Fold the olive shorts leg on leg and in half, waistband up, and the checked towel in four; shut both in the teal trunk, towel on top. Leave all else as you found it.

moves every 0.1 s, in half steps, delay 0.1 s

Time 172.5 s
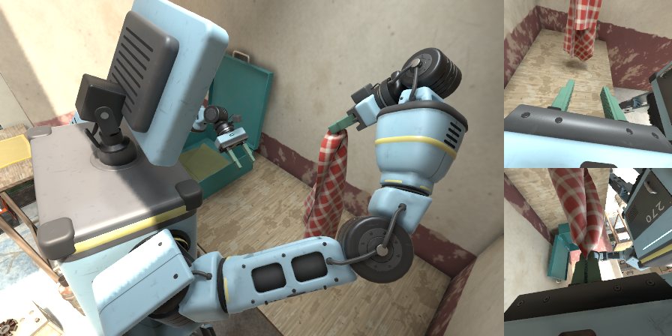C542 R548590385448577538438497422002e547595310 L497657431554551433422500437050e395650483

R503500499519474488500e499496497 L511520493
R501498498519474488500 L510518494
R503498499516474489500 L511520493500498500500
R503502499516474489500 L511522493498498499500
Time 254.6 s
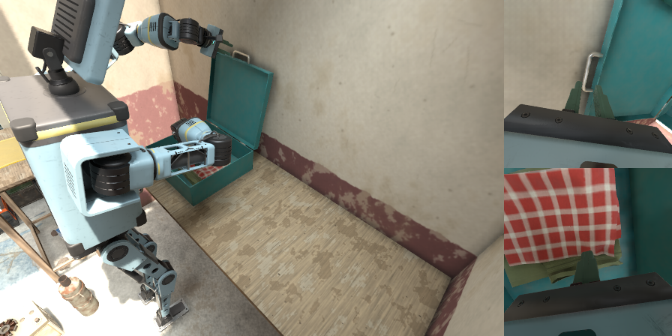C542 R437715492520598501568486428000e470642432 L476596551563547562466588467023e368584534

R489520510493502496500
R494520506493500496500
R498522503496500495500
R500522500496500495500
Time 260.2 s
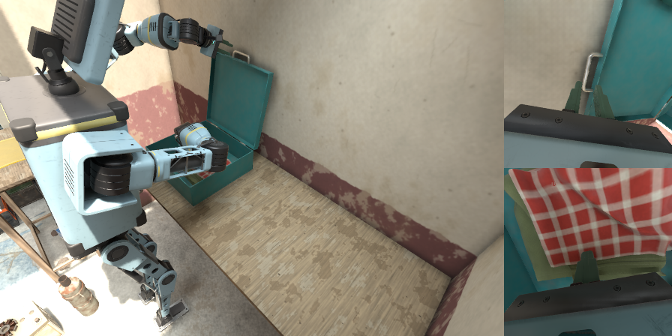C542 R430723503503599517571510430000e468649431 L476596550563547562466588467023e368584533

R498516503
R498512503502500501500
R498508503
R499506502
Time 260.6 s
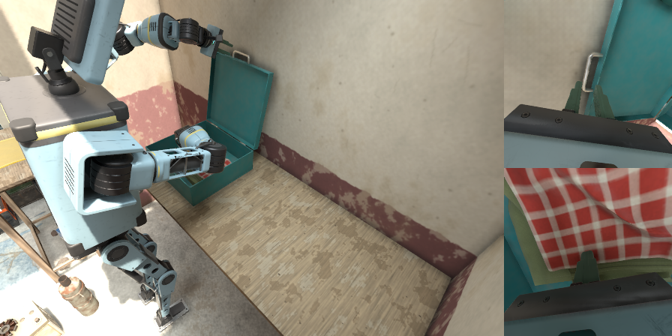C542 R429726504503598517571510430000e466651432 L476596550563547562466588467023e368584534

R497504501
R494502506
R489500510
R488500512
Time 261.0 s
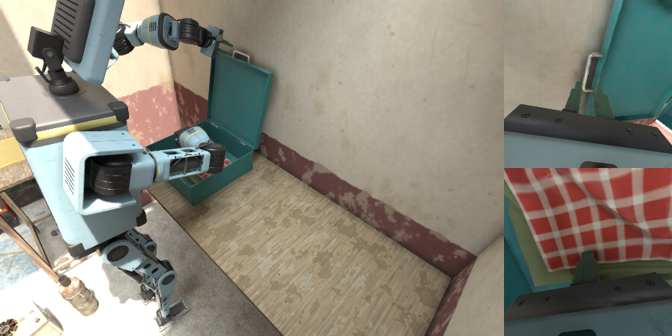C542 R428727505502598518571511430000e465651432 L476596550563547562466588467023e368584533

R491500511
R492500509
R492500509
R493500508
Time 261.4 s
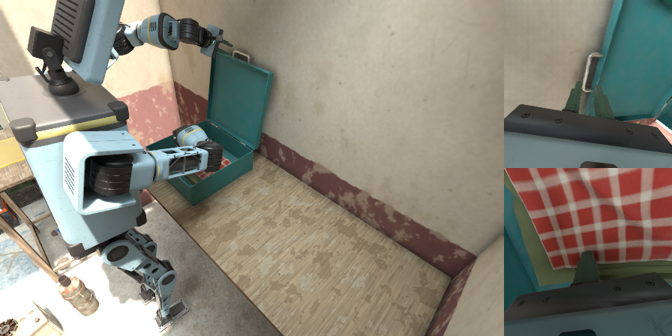C542 R426727507502598517571511430000e463651434 L476596550563547562466588467023e368584534

R494500506
R495500504
R495500504
R498490503
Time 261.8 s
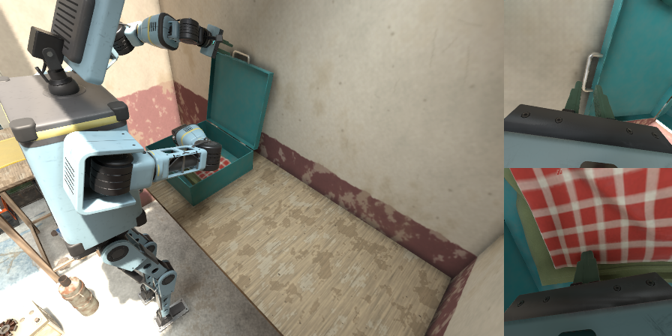C542 R425727509502598517571511430000e461651435 L476596550563547562466588467023e368584534

R499480502
R499468502
R500464500
R502462497
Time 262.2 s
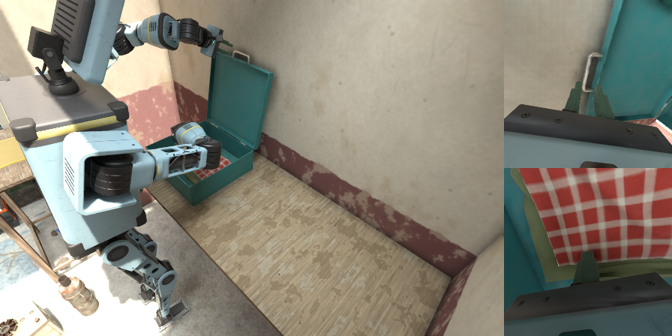C542 R424724509503598518571511430000e462649436 L476596550563547562466588467023e368584534

R502464492498500499500
R506466485
R509464480499500497500
R513464475499500495500
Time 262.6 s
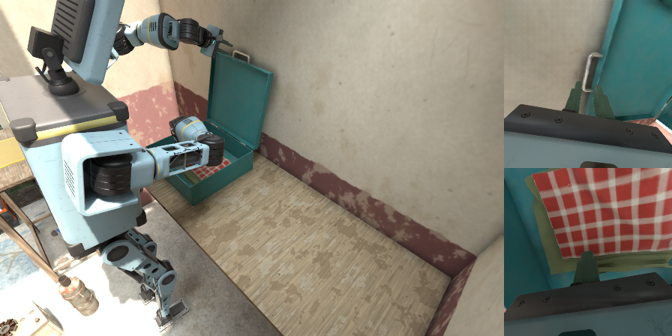C542 R425715507503598517571510430000e465645435 L476596551563547562466588467023e368584534

R515462471499500495500
R516462465499502495500
R517464464499502495500
R512480477
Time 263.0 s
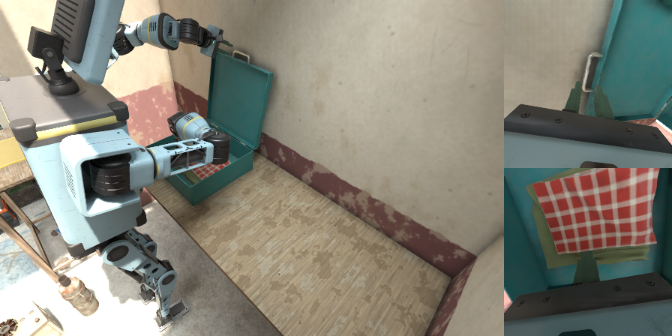C542 R428708502506598517571507430000e471640432 L476596551563547562466588467023e368584534

R504494493498500499500
hold
hold
R508478491 L503502502
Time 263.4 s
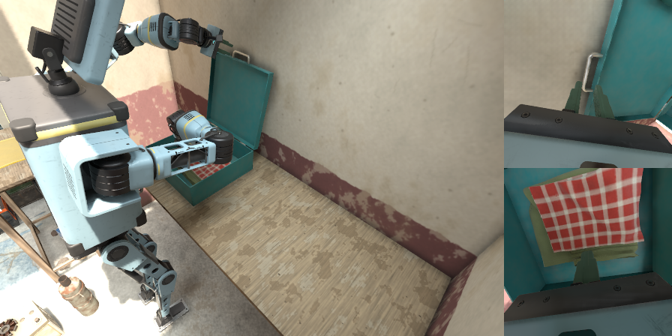C542 R430704498509598516571505429000e473638430 L476596551563547562466588467023e368584534

R517454480501502498513 L508504507
R520446474 L511506509
R521450473501502498515 L512510512e505500496
R523454472501502498500e525480470 L511510513
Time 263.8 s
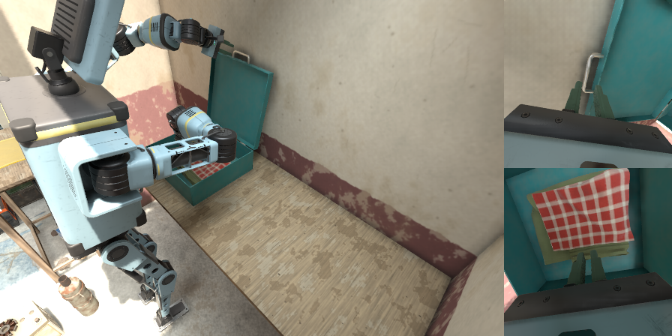C542 R432696495510598517570505429013e477633427 L477597552563547562466588467023e369585533

R525454470501504498505 L511506513
R526460469501504498500 L512510514
R528464468501502498505 L514512515
R531472467500502500500 L516512516
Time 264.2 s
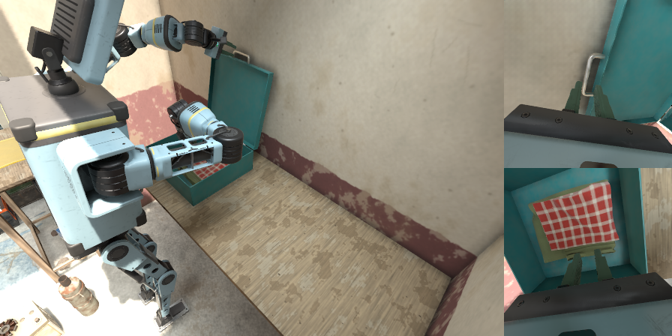C542 R438686488511598518568505427025e482629420 L480599555563547562466588467023e371586533

R532478465500504500505 L516512516
R533484464 L514510515
R536488463500504500505 L514510515
R537488461 L514510515
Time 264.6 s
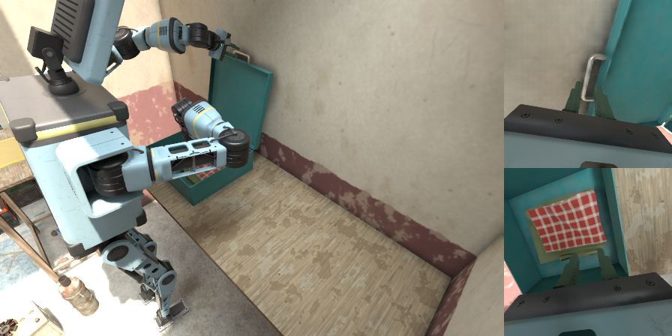C542 R445681481512598518567505426035e488625412 L483602559563547562466588467023e373588532

R538490460498504499504 L512510514
R542490457498504499500 L511508513
R543490455498504499504 L509508512
R545490452498504499500 L511506509
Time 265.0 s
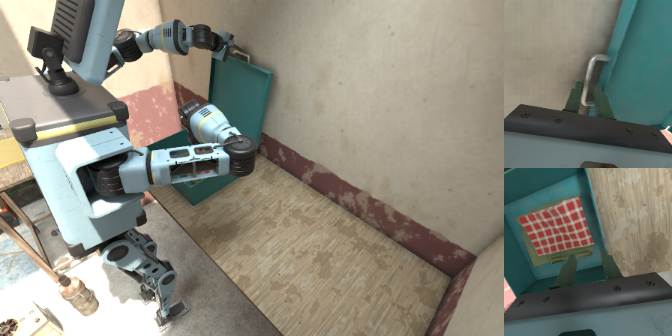C542 R454679472513598517565505424044e492624400 L486604562563547562466588467023e376590531

R547492451498504499504 L509506508500500500493
R551494449498504499500
R550494446498504499503 L501502503500500500479
R551494444498506499500 L500498500
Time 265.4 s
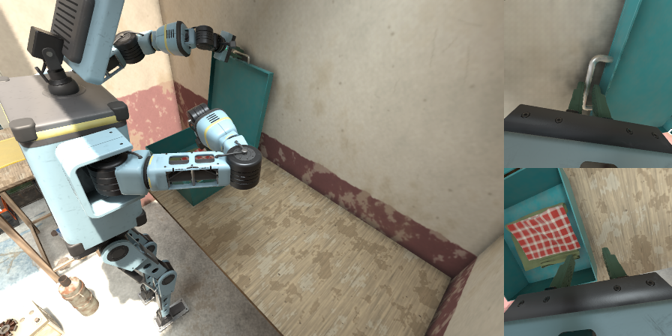C542 R463677463514598516563504422052e495622386 L487605564563547562466588467016e377592530

R554496444498506499503
R557496443497504498500
R558496441497504498500
R559498440497506498500
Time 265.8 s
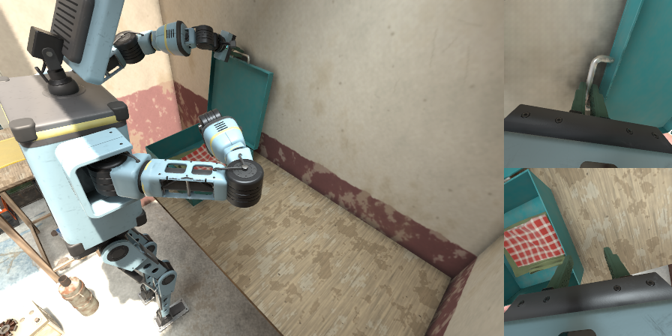C542 R477676449515598514559502420058e495622369 L487604564563547562467588467010e377592530

R555500442498506499500
R536500463
R512498488498500499503
R502498501
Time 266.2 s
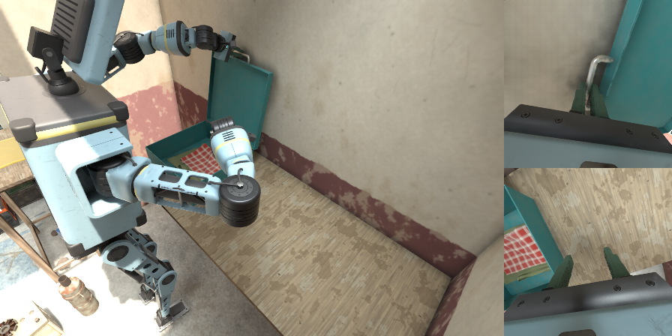C542 R488676438516598512557501418058e493621356 L487604564563547562467588467010e377592530

hold
hold
hold
hold
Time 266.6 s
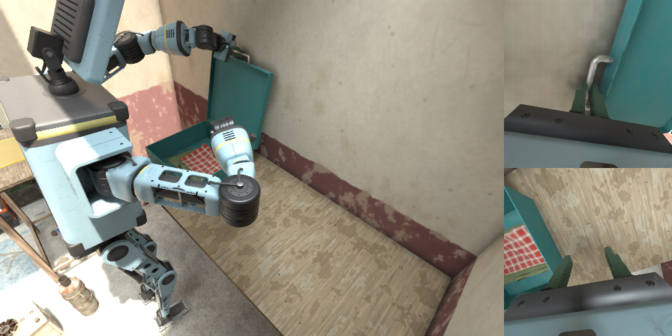C542 R488675438517598511557500418061e493621356 L487604564563547562467588467010e377592530

hold
L491500492
L483498485
L479498481
L476498479
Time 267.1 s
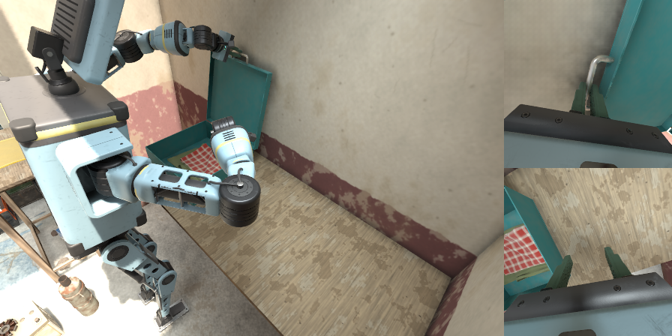C542 R488675438517598511557500418061e493621356 L485604562563546562467589468010e376591531

L473498475
L470498473e475484511
L468500472e473482510
L465500468
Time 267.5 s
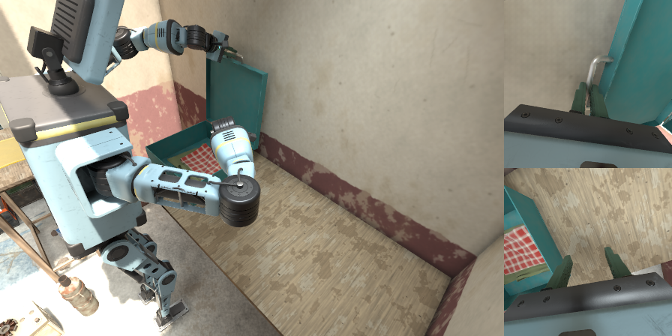C542 R488675438517598511557500418061e493621356 L480602556563546562467589468010e371588534

L462502466
L462504466
L460506465
L459508464
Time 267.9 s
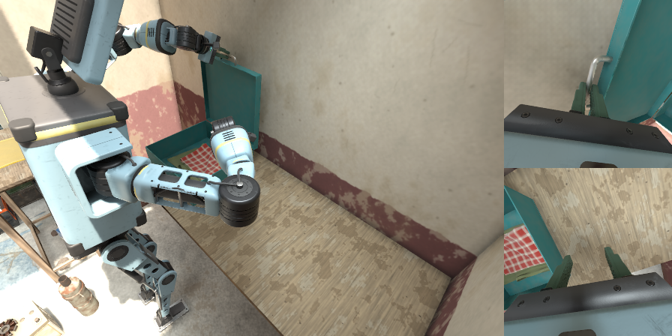C542 R488675438517598511557500418061e493621356 L472601549563546562467589468010e365586536

L460510462
L460512462e477488507
Re501494498 L460514462e478488506
L459516464e480494507
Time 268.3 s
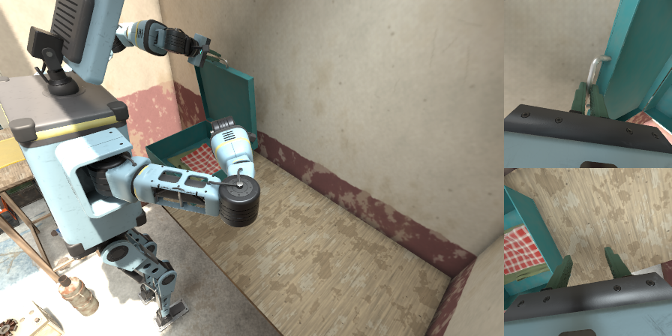C542 R488675438517598511557500418061e493621356 L463602540563546562467589468010e360583538

L459518464e480496507
L460520465e484494504
L464522467
L465522468
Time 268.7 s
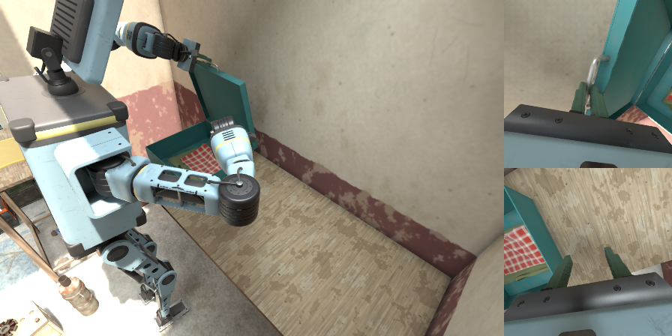C542 R488675438517598511557500418061e493620356 L455604531563546562467589468010e356582538

L466524471496500502500
L468524472495500504500
L471524474
L474524478497500505500
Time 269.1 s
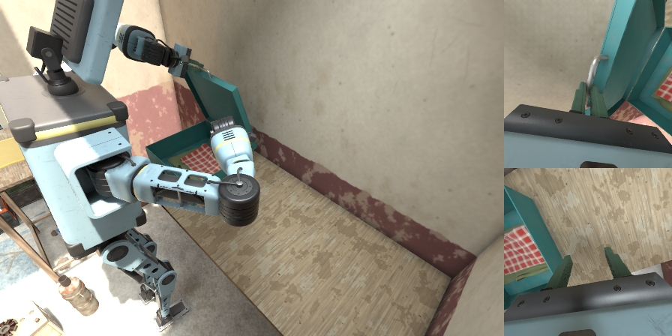C542 R488675438517598512557500418061e493620356 L447607524563547562467588467010e354581539

L477524480497500505500
L480524483495500504500
L485522486
L487520490e498496499
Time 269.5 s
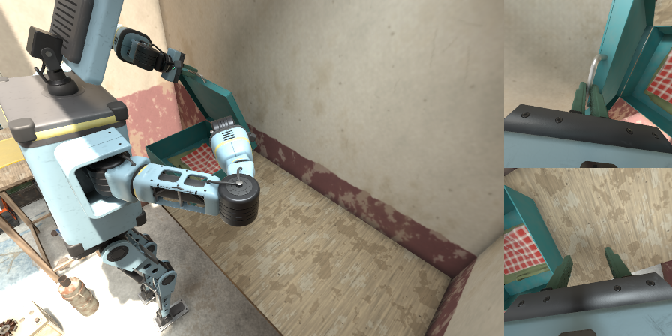C542 R488675438517598512557500418061e493620356 L442610519562548561466588466010e353581539

L495516497498500503500
L501512503
L504510505498500503500
hold
hold
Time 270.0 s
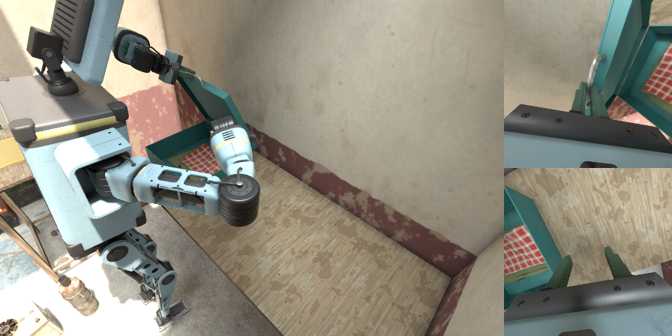C542 R488675438517598512557500418061e493620356 L440611517562549561465587466010e353580539

L505510508
L507510509 B498499500
L507510511 B497499500
L507510511 B496499500
L509510512 B495498501
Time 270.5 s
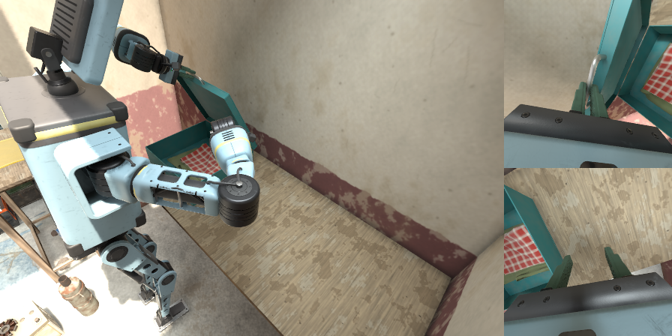C542 R487675437517598512557500418061e493620355 L440611518562549561465587465010e352580538

L511510516 B494498501
L513510517 B494498501
L512510519 B493498500
L516510521499500502500 B491497501
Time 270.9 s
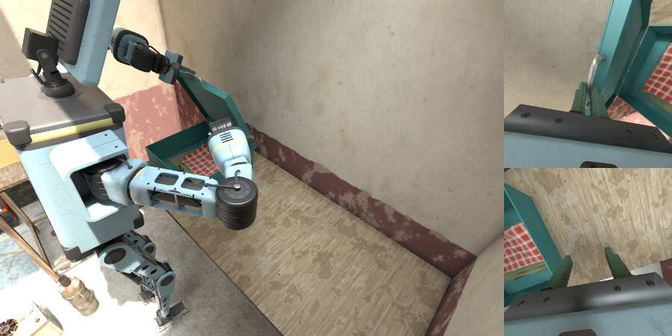C542 R486675435517598512557500418061e492620354 L440611517562549561465587465010e351581537

L516510524 B490496501
L516510524 B489496501
L518510525 B489496501
L518510525 B488496501
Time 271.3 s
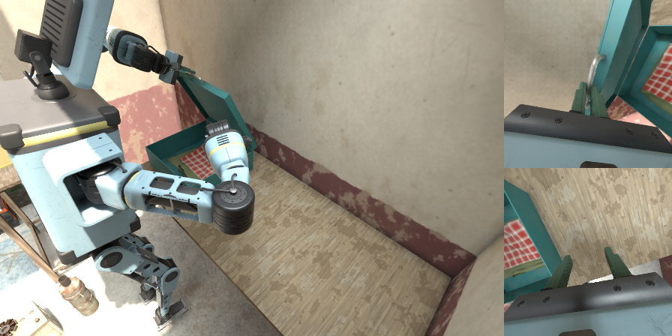C542 R484675432517598512557500418061e490620350 L440611518562549561465587466010e348583533

L519510527 B487496501
L520510528499500502500 B487496501
L520510528 B486495501
L521510531 B486495501
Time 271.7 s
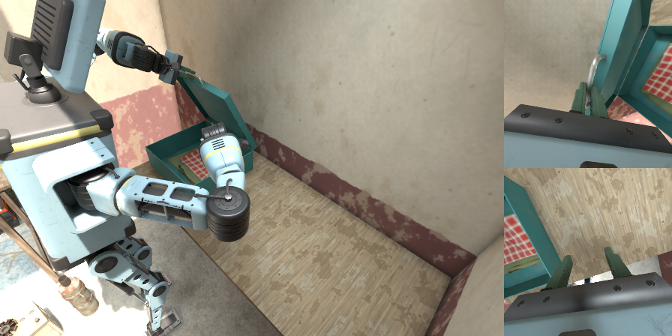C542 R481675427517598512558500418061e487620345 L440611517562549561465587465010e344584529

L524510530 B485495502
L524510530499500502500 B485495502
L523510532 B484495501
L523510532499500502500e502504501 B484495501
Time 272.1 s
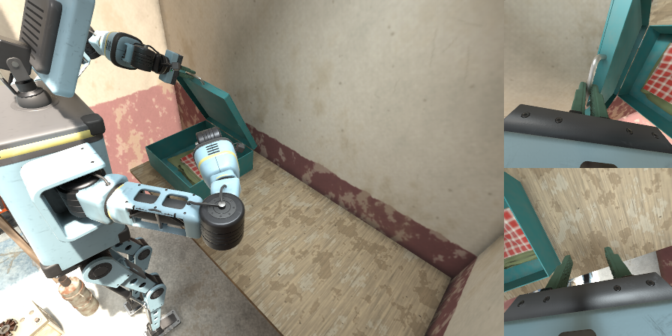C542 R478675422517598512558500419061e484620340 L440611518562549561465587465010e341586524

L525510533 B484495502
L525510533 B484494502
L522510534499500502500 B484494501
L523512532 B484495501
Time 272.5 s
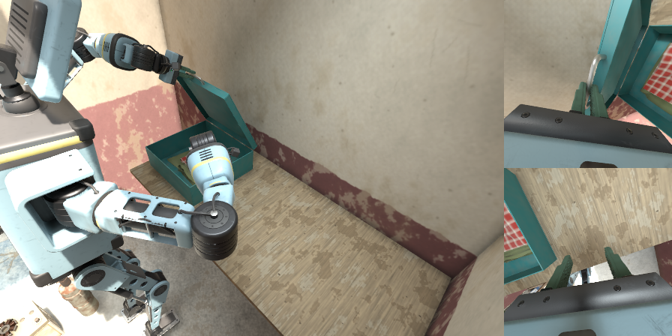C542 R474675416517598512558500419061e481620334 L440611518562549561465587465010e337587517

L524512530 B484495501
L523512532 B484495502
L523510532499502502500 B485495502
L523510532 B486495501
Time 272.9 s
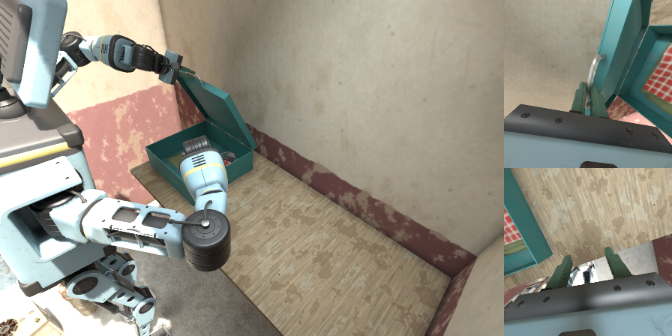C542 R470675409517598512559500419061e478620328 L440611517562549561465587465010e335589511

L521510531 B486495501
L522512529 B486495501
L520512528 B486495501
L520512526 B487496501
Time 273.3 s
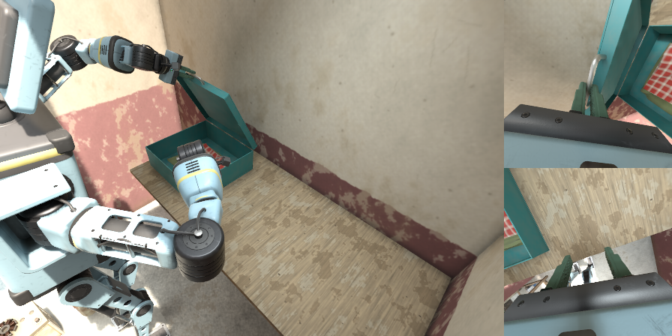C542 R467675404517598512559500419061e475620322 L440611518562549561465587466010e333590505

L520512526 B488496502
L518512525e512500495 B488496501
L516512524 B489496501
L516512521 B490497501
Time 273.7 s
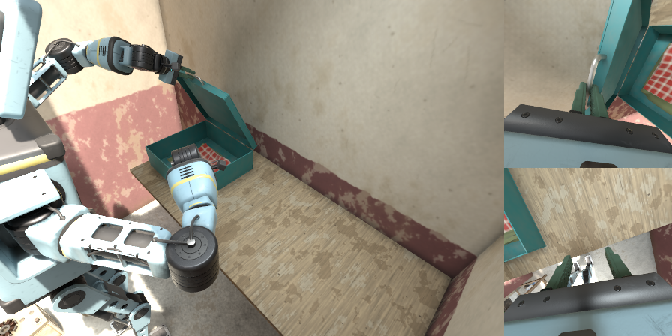C542 R465675400517598512559500419061e473620318 L440611518562549561465587465010e331591499

L517510519 B491497501
L516510521 B492497501
L513510517499500502500 B493497501
L512512514 B494498500
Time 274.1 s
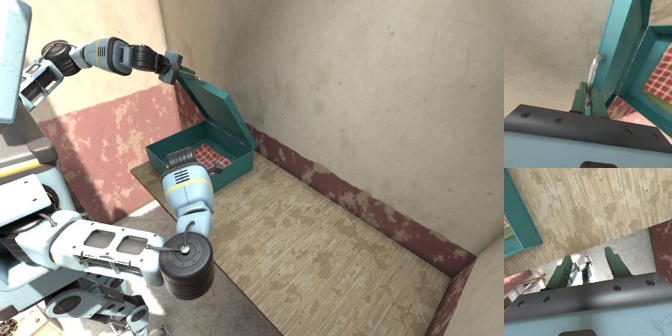C542 R463675396517598512560500420061e471620314 L440611518562549561465587465010e331591495

L511510513 B495499500
L510512511 B496499500
L508512510 B497499500
B498499500
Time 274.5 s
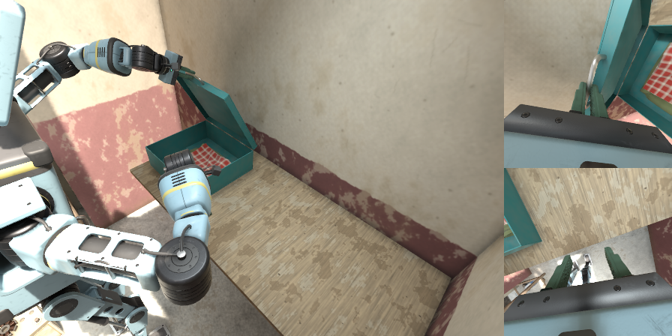C542 R461675394517598512560500420061e470620312 L440611517562549561465587465010e330592493

L506510506
L507510504
hold
hold
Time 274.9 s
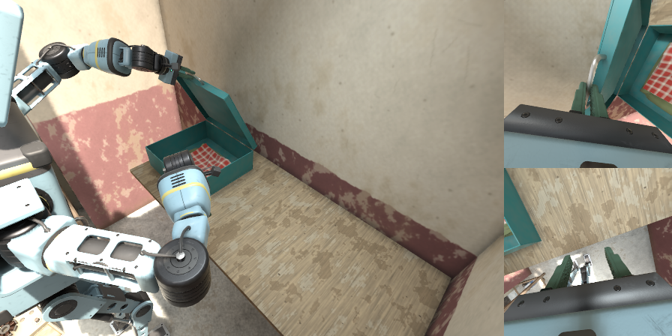C542 R461675393516598512560500420061e470620312 L440611517562549561465587465010e330592492

L496506495
L487512487
L482516483
L480518479499500502500
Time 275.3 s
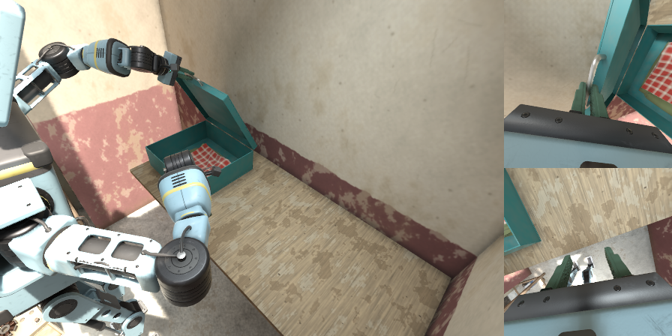C542 R462675393516598512560500420061e470620312 L438612516562549561465587465010e329592493

L477522477498502503500
L475524476498502503500
L473526475498500503500
L471530471498500503500
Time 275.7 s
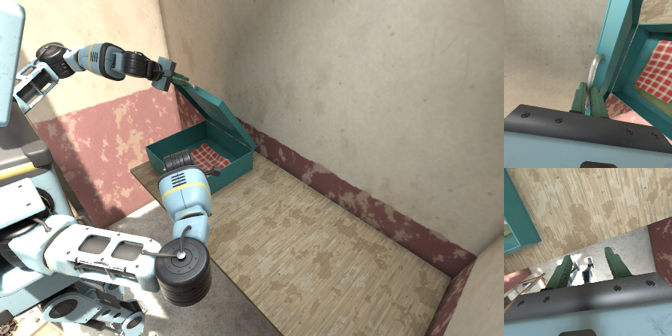C542 R462675393516598512560500420061e470620311 L433616511562550560464586464010e325593495

L469534470498500503500
L469536470497500505500e483502506
L469538470e483502506
L467542469498502503500
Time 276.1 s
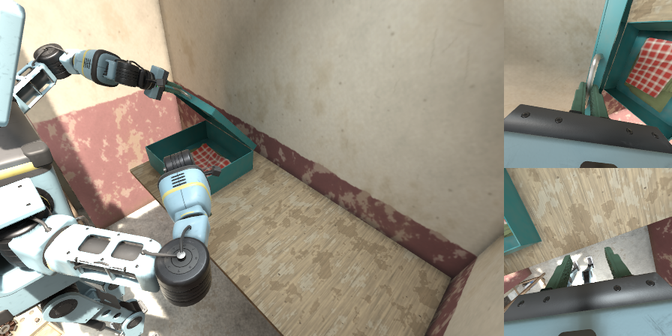C542 R461675393516598512560500420061e469620311 L427623504561553560463585463010e321594496

L465546468497502505500
L467546469497500505500
L469548470498500503500
L469552470498500503500
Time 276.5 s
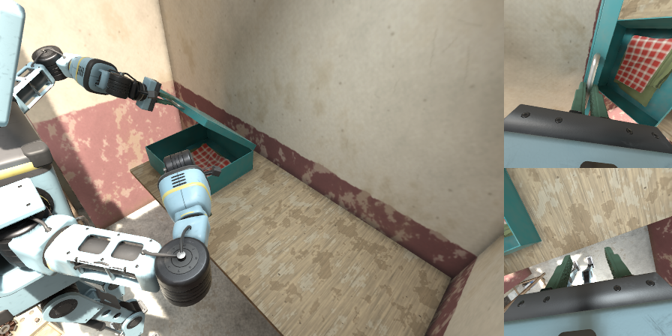C542 R462675393516598512560500420061e469620311 L420631498560555558461584461010e318597498

L469554470497500505500
L471556471497502505500e497516505
L472556472498502503500e498516503
L473558475498500503500
